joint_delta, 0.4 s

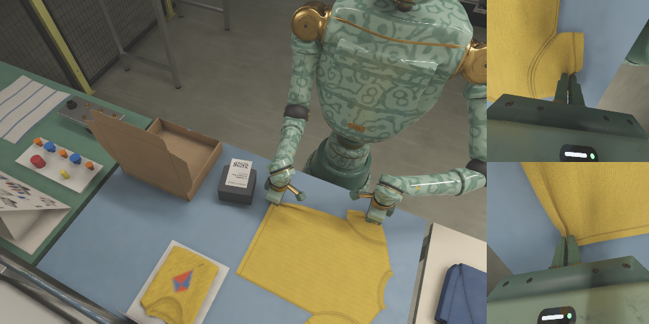R joints 21 -5 -9 89 128 135 49, 443 -162 20, 0 1 -100, 100 0 0, 4. L joints 34 31 -59 105 80 -116 6, 369 149 22, 0 1 -100, -100 0 0, 5. Torso joints 406. Base. Camera 961 -14 1060, -49 -26 -83, -44 90 -3

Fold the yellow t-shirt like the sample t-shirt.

R445524469590467572477496 L477532481582506477564502
